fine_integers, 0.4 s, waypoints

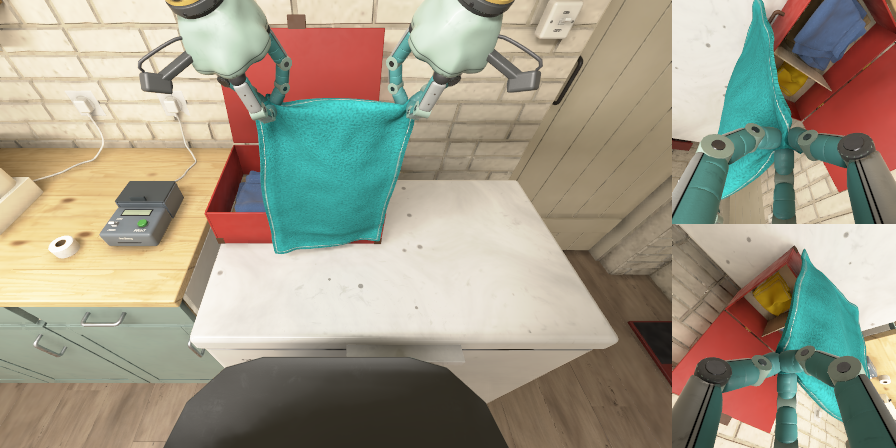R 503 -103 411, 42 20 -89, -40 92 2, 2, tips 0 -9 143, 7 -2 141, -7 7 143. L 502 95 410, 41 -21 -89, 41 91 -2, 5, tips 0 11 144, 9 -5 143, -9 -5 144. Base. Head 0 48. Camera 105 0 600, 67 0 -75, 0 -100 0
50329,-10288,41067,-5415,26157,1539,162,0,-918,14270,728,-178,14079,-671,707,14299,50247,9501,40956,5502,26133,-1642,520,0,1106,14350,905,-514,14307,-907,-494,14365,0,0,0,5,8386

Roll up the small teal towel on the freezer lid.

50734,-10294,42473,-5449,25928,1454,1292,0,765,13177,-1563,-869,12484,1500,-871,12444,50705,9508,42348,5488,25888,-1562,1315,0,-732,13222,-1571,891,12340,1606,906,12326,5,-19,0,6,8384
